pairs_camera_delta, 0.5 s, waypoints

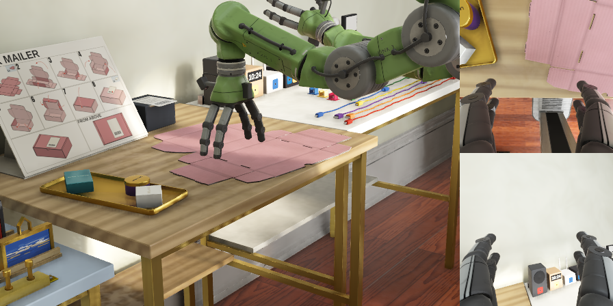R 168 -392 1930, -47 -56 68, 86 -14 48, 126, tips 18 -74 147, 18 74 147, -18 74 147, -18 -74 147. L 8 -22 1552, 3 96 29, 64 -24 73, 126, tips 18 74 147, 18 -74 147, -18 -74 147, -18 74 147. Base. Camera 1316, -3 -96 -29

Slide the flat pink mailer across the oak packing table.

R: position x=-110 y=+55 z=-13 rotation rx=+10.9 ry=-7.9 rz=-41.9 thumb thumb_x=+0 thumb_y=+0 thumb_z=+0 index index_x=+0 index_y=+0 index_z=+0 middle middle_x=+0 middle_y=+0 middle_z=+0 ring ring_x=+0 ring_y=+0 ring_z=+0 | L: position x=+0 y=+0 z=+1 | base forward=+0 left=+0 turn_left=+0.0
